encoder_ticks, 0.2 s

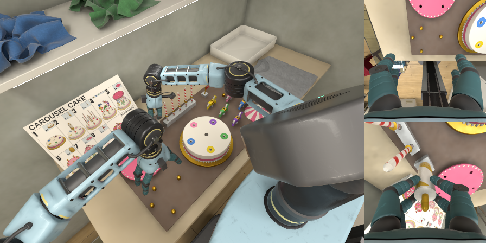R joints 89 18 -97 54 -82 74 65, 622 -104 992, 9 15 -98, -87 49 0, 16, tips 19 -16 129, 19 16 130, -19 16 130, -19 -17 130. L joints 103 37 -84 124 -74 95 -2, 339 77 1118, 0 0 -100, 0 -100 0, 112, tips 19 66 131, 19 -66 131, -19 -66 131, -19 66 131. Torso joints 759. Base. Camera 97 168 1664, 47 -39 -79, -69 -72 -6
3066,2249,941,2659,1120,2895,2783,16,19,-16,129,19,16,130,-19,16,130,-19,-17,130,3221,2466,1088,3455,1208,3131,2028,112,19,66,131,19,-66,131,-19,-66,131,-19,66,131,759,0,0,2048

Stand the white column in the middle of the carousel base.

3102,2262,953,2684,1129,2929,2798,1,19,-4,125,19,-4,121,-19,-4,121,-19,4,121,3222,2466,1089,3458,1210,3132,2030,112,19,66,131,19,-66,131,-19,-66,131,-19,66,131,759,0,0,2048
